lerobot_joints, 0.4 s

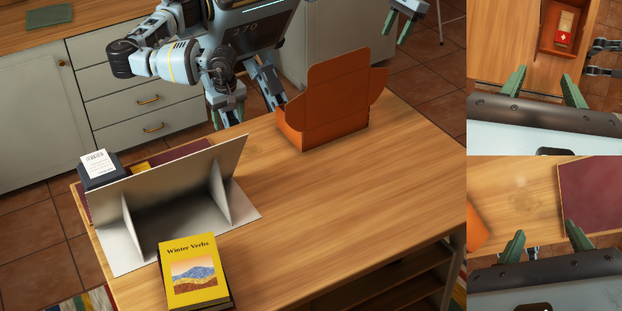R joints 123 59 -86 110 92 -94 51, 490 -299 113, 0 0 -100, 1 -100 0, 70. L joints 133 39 -73 75 111 -98 -47, 592 206 289, 0 -43 -90, -100 -1 0, 61. Torso joints 314. Base. Camera 1814 -822 1163, -71 28 -64, 43 90 -9
{"right_j1.pos": 123.3, "right_j2.pos": 58.6, "right_j3.pos": -86.0, "right_j4.pos": 110.4, "right_j5.pos": 91.5, "right_j6.pos": -94.2, "right_j7.pos": 51.2, "right_grip.pos": 63, "left_j1.pos": 132.5, "left_j2.pos": 39.2, "left_j3.pos": -72.8, "left_j4.pos": 74.9, "left_j5.pos": 111.3, "left_j6.pos": -97.6, "left_j7.pos": -46.8, "left_grip.pos": 55, "t1.pos": 313.6, "forward.pos": 0.0, "left.pos": 0.0, "turn_left.pos": 0.0}

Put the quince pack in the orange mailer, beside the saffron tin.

{"right_j1.pos": 121.4, "right_j2.pos": 70.6, "right_j3.pos": -85.9, "right_j4.pos": 107.1, "right_j5.pos": 90.2, "right_j6.pos": -92.9, "right_j7.pos": 35.9, "right_grip.pos": 66, "left_j1.pos": 132.2, "left_j2.pos": 39.2, "left_j3.pos": -72.9, "left_j4.pos": 75.0, "left_j5.pos": 111.2, "left_j6.pos": -97.4, "left_j7.pos": -46.9, "left_grip.pos": 55, "t1.pos": 315.8, "forward.pos": 0.0, "left.pos": 0.0, "turn_left.pos": 0.0}
